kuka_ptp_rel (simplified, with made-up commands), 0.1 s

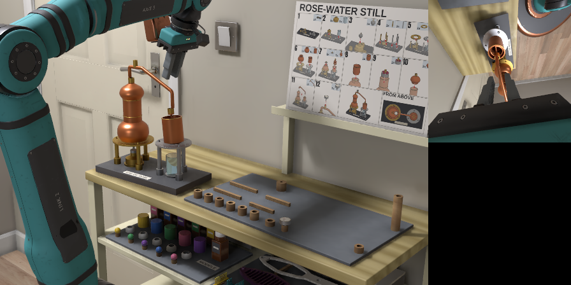R joints -16 -18 103 20 94 -87, 423 185 300, -9 33 -94, -96 -27 0, 23. Camera -443 -1133 598, 58 76 -29, 80 -61 0

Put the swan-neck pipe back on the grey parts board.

GRIP(23.5)
